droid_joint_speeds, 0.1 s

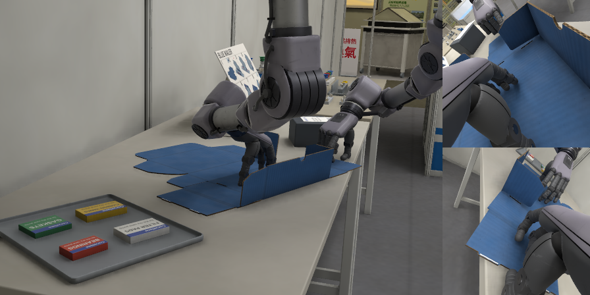R joints 13 20 49 -121 88 54, 382 -252 822, -3 10 -99, -21 97 11, 28, tips 15 17 108, 24 76 110, 5 44 74, -11 40 66, -27 38 59. L joints -12 -3 86 -143 65 96, 327 44 835, 2 -3 -100, -34 94 -4, 96, tips 15 13 123, 26 -105 124, 5 -106 125, -16 -106 122, -40 -102 103. Torso joints 616. Base. Camera -808 824 1242, 83 -50 -24, -51 -86 3

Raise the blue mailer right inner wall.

[-0.08, -0.12, 0.17, -0.07, -0.03, 0.13, 0.72, 0.000, 0.000, 0.000, 0.000, 0.000, 0.000, 0.000, 0.000, 0.000, 0.000, 0.000, 0.000, 0.000, 0.000, 0.000, 0.02, -0.01, -0.02, -0.01, 0.00, 0.00, 0.01, -0.009, -0.004, 0.000, 0.000, 0.000, 0.000, 0.000, 0.000, 0.000, 0.000, 0.000, 0.000, 0.000, 0.000, 0.000, -0.001, 0.000, 0.000, 0.00]
